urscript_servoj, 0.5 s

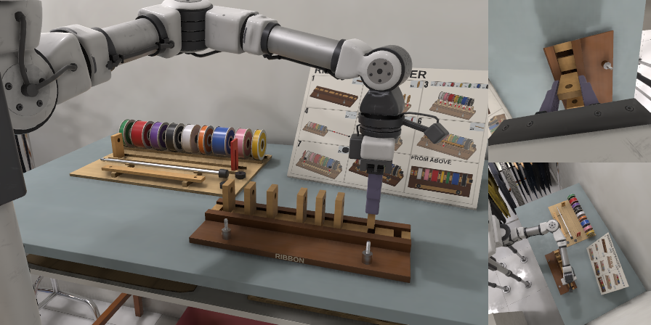R joints 0 101 101 96 80 78 -12, 606 -390 83, 1 0 -100, -99 -14 -1, 36. Torso joints 608. Base. Camera -62 -500 383, 83 45 -33, 47 -88 -2
servoj([-0.0003, 1.7708, 1.7605, 1.6782, 1.3975, 1.3644, -0.2103])
rq_move(173)
set_torso([0.608])
set_base([0.000, 0.000, 0.0000])

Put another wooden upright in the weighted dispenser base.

servoj([0.0174, 1.7639, 1.7719, 1.6613, 1.4011, 1.3697, -0.2019])
rq_move(186)
